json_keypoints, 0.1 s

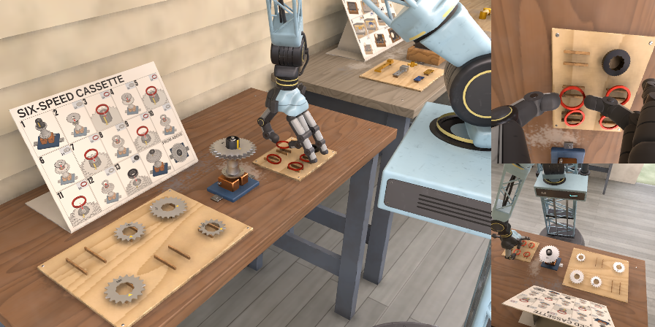R 544 -175 28, 1 0 -100, -99 13 -1, 35, tips 0 -31 158, 30 113 166, 0 27 160, -30 113 166. Camera 19 995 693, 42 -76 -50, -87 -49 0
{"arm": {"points": [542.8, -174.9, 147.7, 570.6, -178.6, 27.8, 516.5, -171.3, 27.5], "thumb": [0.0, -31.3, 157.8], "index": [30.3, 113.3, 166.1], "middle": [0.0, 26.6, 160.0], "ring": [-30.3, 113.0, 166.3]}}

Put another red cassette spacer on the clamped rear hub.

{"arm": {"points": [543.0, -176.3, 162.5, 562.6, -178.1, 42.5, 523.3, -173.1, 42.6], "thumb": [0.0, -29.3, 157.0], "index": [30.3, 113.2, 166.2], "middle": [0.0, 24.8, 159.6], "ring": [-30.3, 112.9, 166.4]}}
